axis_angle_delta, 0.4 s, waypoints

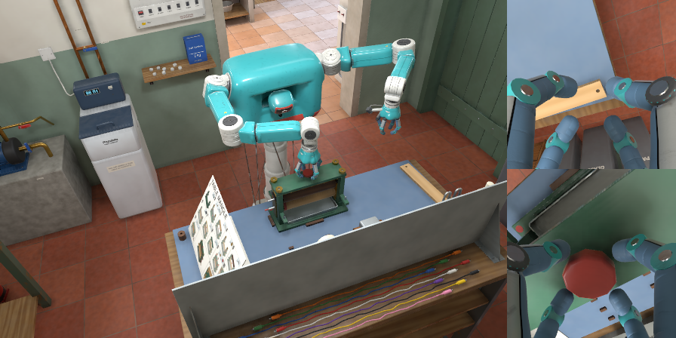R 490 -35 241, -1 -1 -100, 99 17 -1, 49, tips 0 -31 123, 31 0 122, 0 31 123, -31 0 123. L 398 372 263, 0 0 -100, -90 -44 0, 35, tips 0 24 123, 24 0 123, 0 -25 123, -24 0 123. Base. Camera 1503 -507 1292, -72 18 -67, 31 95 -8

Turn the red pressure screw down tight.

right position: 0.0 0.0 0.0; rotation: 0.01 0.01 1.00 42.7; gripper: 3.7; thumb: 0.0 0.7 0.0; index: -0.4 0.0 0.0; middle: 0.0 -0.7 0.0; ring: 0.7 0.0 0.0
left position: 0.0 0.0 0.1; gripper: 3.6; thumb: 0.0 -0.1 0.0; index: 0.0 0.0 0.0; middle: 0.0 0.0 0.0; ring: 0.0 0.0 0.0
base: 0.0 0.0 0.0
